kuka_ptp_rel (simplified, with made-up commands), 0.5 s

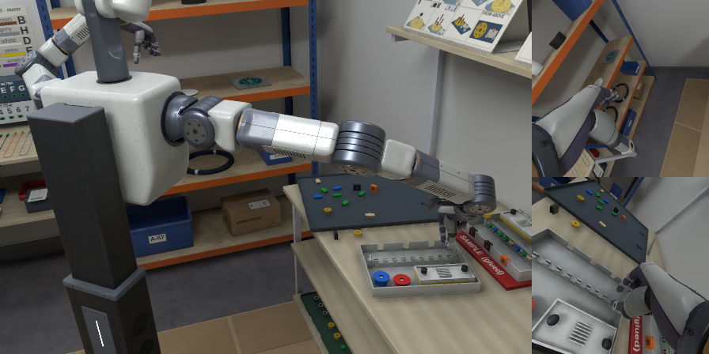R joints 2 87 -43 45 -18 60 81, 336 -737 74, 0 1 -100, 90 43 1, 8, tips 15 30 125, 15 64 126, 6 44 74, -10 40 66, -21 39 59. L joints 96 57 -58 103 75 -98 40, 551 297 464, 0 0 -100, -100 0 0, 96, tips 15 12 123, 21 -106 124, 4 -106 125, -13 -107 122, -28 -104 102. Torso joints 765. Base. Camera -817 -796 814, 81 40 -44, 41 -91 -6

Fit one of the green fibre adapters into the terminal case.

R: PTP_REL {A1 -2.56, A2 7.64, A3 -2.76, A4 5.69, A5 7.73, A6 -0.44, A7 -0.15}
R: GRIP(23.9)
R: SET_thumb({thumb_x -0.1, thumb_y -10.8, thumb_z 0.0})
R: SET_index({index_x -0.3, index_y 10.0, index_z 0.6})
